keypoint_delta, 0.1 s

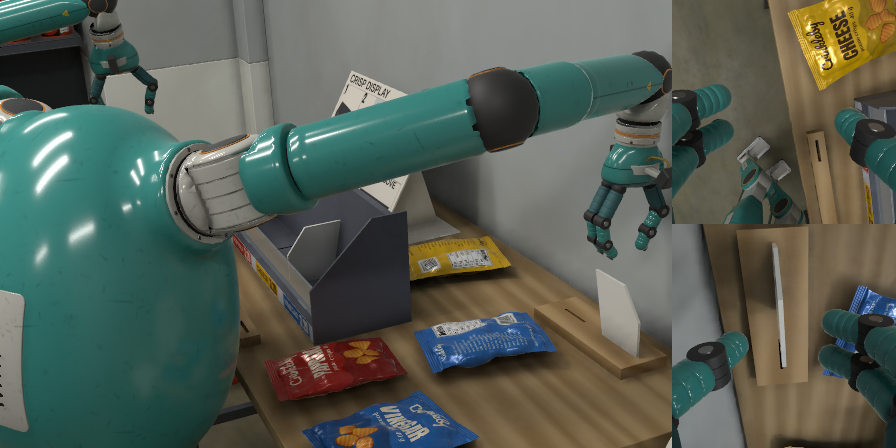R 373 525 1199, -7 100 -2, -93 -7 -37, 42, tips 0 -30 145, 12 30 146, -12 28 146. L -432 417 1740, 4 96 28, 99 -8 14, 60, tips 0 39 145, 12 -38 147, -12 -38 147. Base. Camera 672, -2 36 93, 100 7 0

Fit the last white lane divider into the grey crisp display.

R499529499493499497507500503t500504500i500496500m500495500 L500500500505500501496500499t500500500i500500500m500500500 B500500500
